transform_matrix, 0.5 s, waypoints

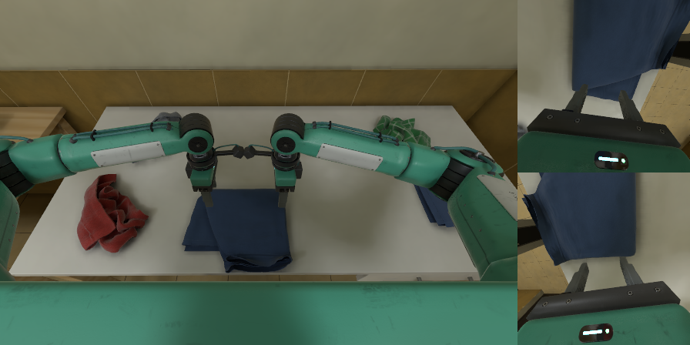R 456 -64 909, -16 0 -99, 99 1 -16, 60. L 457 138 911, -15 0 -99, -99 0 15, 60. Base. Head 0 54. Camera 128 0 1476, 58 0 -82, 0 -100 0
right matrix: -0.005 0.986 -0.164 0.456 1.000 0.005 0.002 -0.064 0.002 -0.164 -0.986 0.909; gripper: 0.060
left matrix: -0.001 -0.988 -0.153 0.457 -1.000 0.001 -0.001 0.138 0.002 0.153 -0.988 0.911; gripper: 0.060
base: 0.000 0.000 0.000
head: 0.000 0.950

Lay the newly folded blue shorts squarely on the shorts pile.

right matrix: -0.006 0.966 -0.259 0.518 1.000 0.006 -0.001 -0.060 0.001 -0.259 -0.966 0.876
left matrix: -0.002 -0.967 -0.255 0.520 -1.000 0.001 0.002 0.160 -0.002 0.255 -0.967 0.877
head: -0.001 0.950
